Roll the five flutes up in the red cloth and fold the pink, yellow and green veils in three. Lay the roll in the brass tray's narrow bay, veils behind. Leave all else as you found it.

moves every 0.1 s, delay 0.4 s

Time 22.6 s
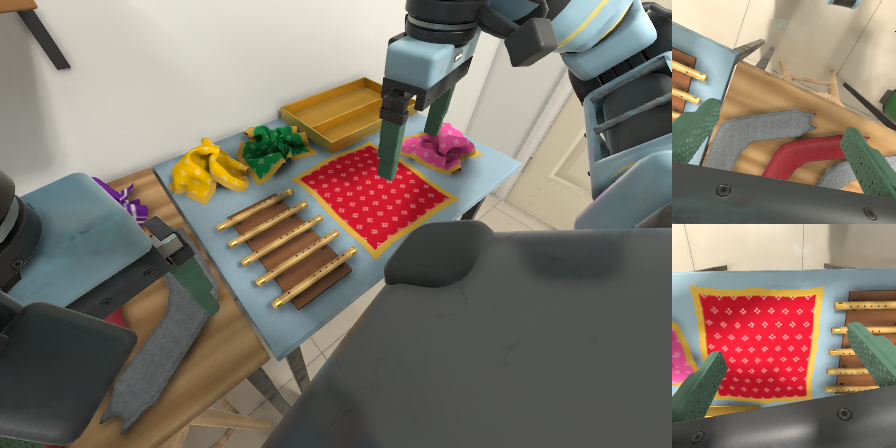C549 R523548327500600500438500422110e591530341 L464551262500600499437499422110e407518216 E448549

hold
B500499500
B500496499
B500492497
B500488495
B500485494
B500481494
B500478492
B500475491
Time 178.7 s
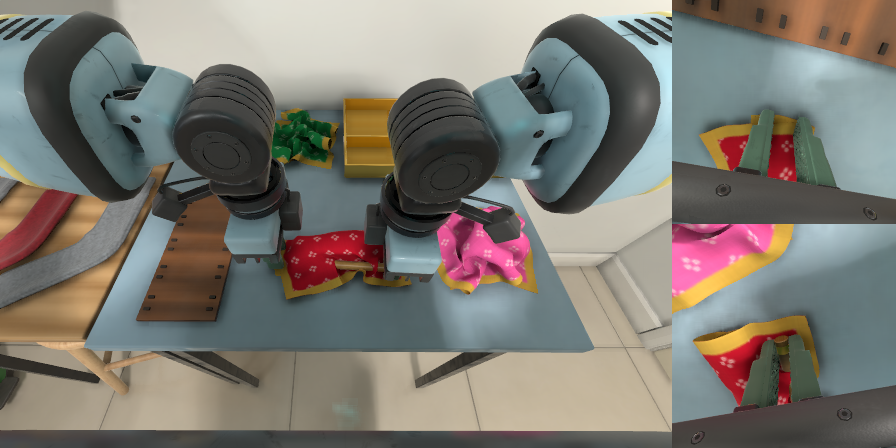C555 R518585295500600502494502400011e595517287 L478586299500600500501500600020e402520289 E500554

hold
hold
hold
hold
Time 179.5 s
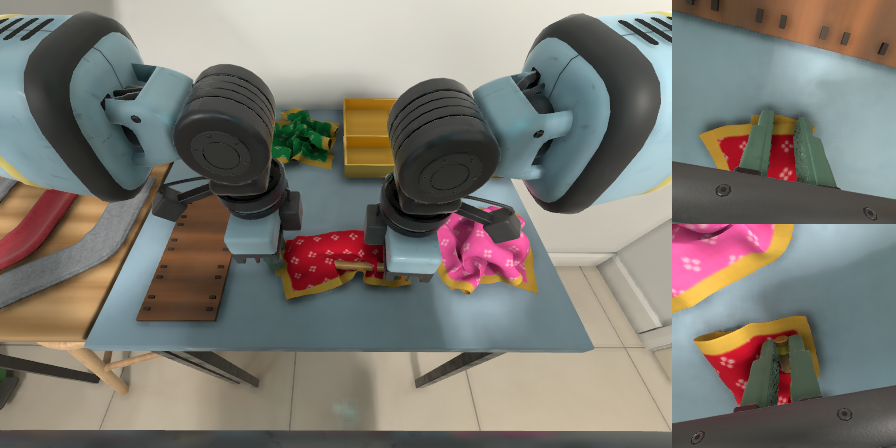C555 R518585295500600502494502400011e595517287 L478586299500600500501500600020e402520289 E500554

hold
hold
hold
hold
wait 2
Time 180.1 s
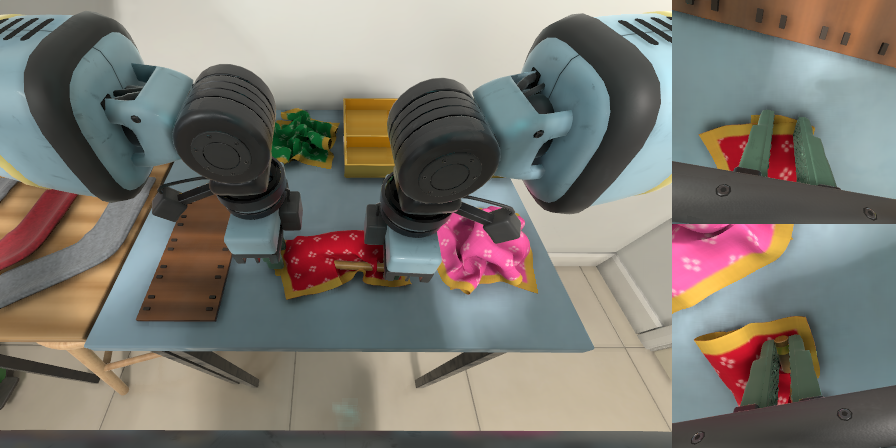C555 R518585295500600502494502400011e595517287 L478586299500600500501500600020e402520289 E500554

hold
hold
hold
hold
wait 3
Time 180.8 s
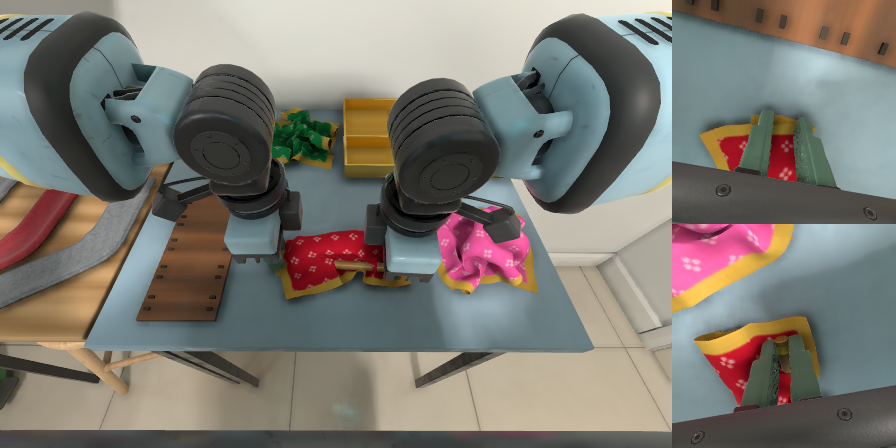C555 R518585295500600502493502400011e595517287 L478586299500600500501500600020e402520289 E500554

hold
hold
hold
L500502500
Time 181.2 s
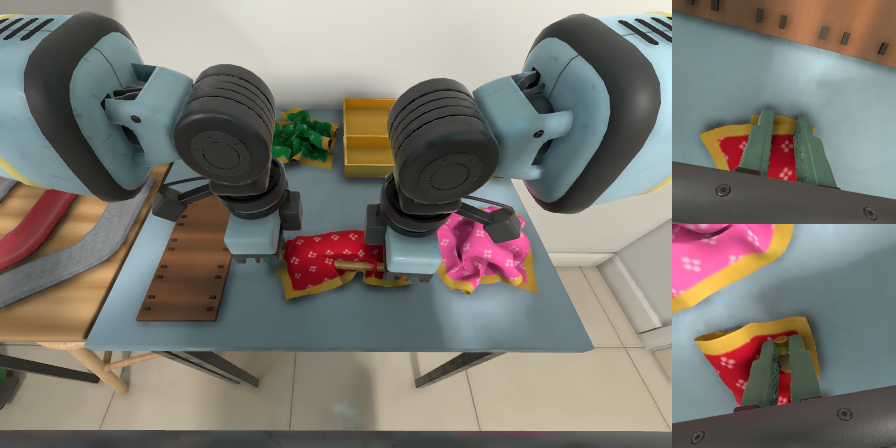C555 R518585295500600502494502400011e595517287 L478586299500600500501500600020e402520289 E500554

hold
L500503500
hold
hold
R501500500
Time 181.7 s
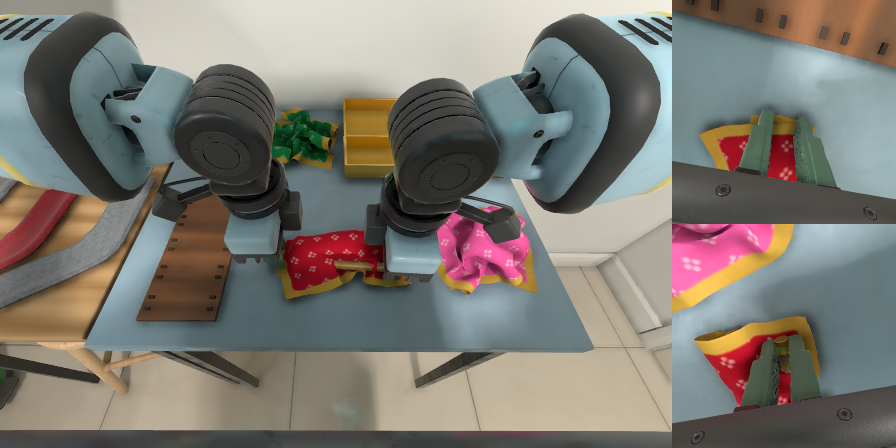C555 R518585295500600502494502400011e595517287 L478586299500600500501500600020e402520289 E500554

R501498500
R502497500
R502497500
R503497500
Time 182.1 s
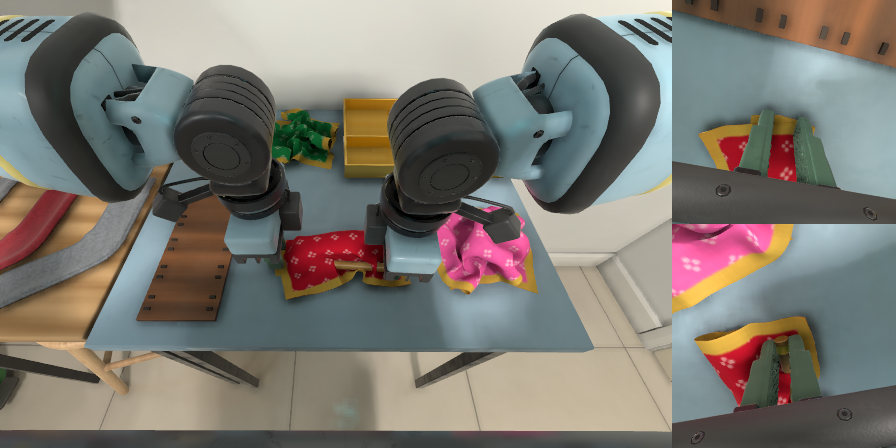C555 R518585295500600502493502400011e595517287 L478587299500600500501500600020e402520289 E500554

R503497500
R504498500
R505498500
R506498499
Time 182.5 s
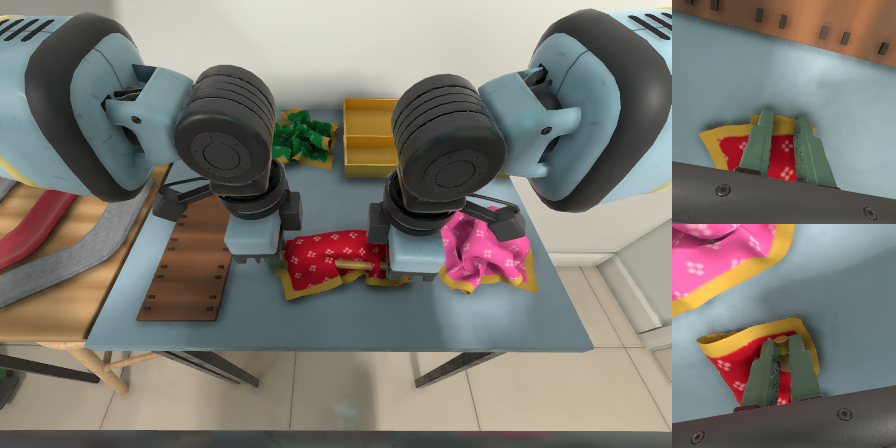C555 R519584295500600502494502400011e596516287 L478587299500600500501500600020e402520289 E500554

R506498499
R507498499
R508498499
R508499499
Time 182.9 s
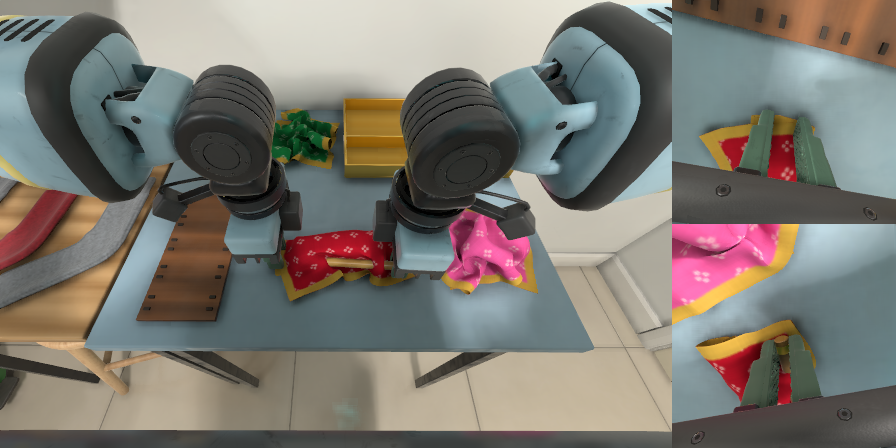C555 R521583295500600502494502400011e597516286 L478587299500600500501500600020e402520289 E500554

R507499499
R507499499
R507499499
R507499499
